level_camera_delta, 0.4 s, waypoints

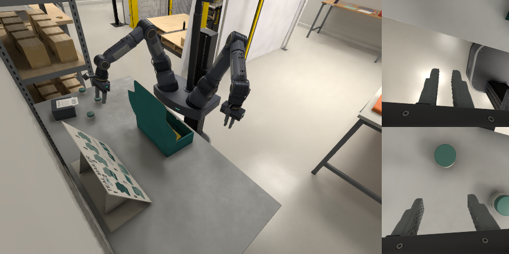R -464 769 987, -17 97 -18, -73 0 69, 62. L 266 704 770, 0 100 0, -79 0 61, 18. Base. Camera 885, 7 69 72, 99 -10 0

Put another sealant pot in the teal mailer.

R449539454499493500500 L500500500 B500500500
